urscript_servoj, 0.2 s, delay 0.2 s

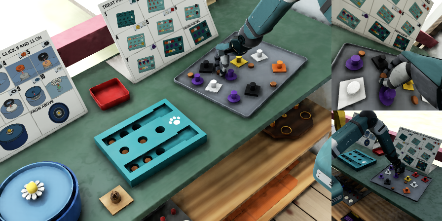R joints 3 53 95 -7 19, 699 -5 839, 6 20 -98, 95 -31 0, 9, tips 15 29 124, 16 61 126, 7 44 71. Torso joints 663. Camera -222 764 1785, 63 -36 -68, -57 -82 -9
servoj([0.0475, 0.9276, 1.6552, -0.1141, 0.3389])
rq_move(232)
set_thumb([0.015, 0.029, 0.124])
set_index([0.016, 0.061, 0.126])
set_middle([0.007, 0.044, 0.071])
set_torso([0.663])

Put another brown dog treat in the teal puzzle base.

servoj([0.0128, 0.7843, 1.7472, -0.0635, 0.3386])
rq_move(255)
set_thumb([0.015, 0.033, 0.124])
set_index([0.016, 0.057, 0.125])
set_middle([0.007, 0.044, 0.070])
